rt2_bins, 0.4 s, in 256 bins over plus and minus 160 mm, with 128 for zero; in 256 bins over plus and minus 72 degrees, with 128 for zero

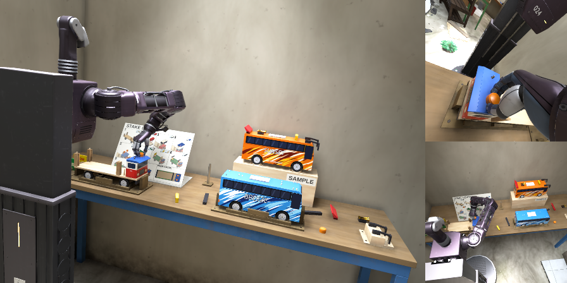R 438 -112 950, 0 0 -100, -91 40 0, 20, tips 13 23 104, 19 56 105, 5 56 105, -9 34 53, -18 33 48. Base. Camera -913 -806 1358, 95 24 -20, 26 -96 11

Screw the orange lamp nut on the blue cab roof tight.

0 127 128 128 127 127 76 240 127 125 129 128 129 129 128 129 128 128 128 126 128 128 126 128 128 128
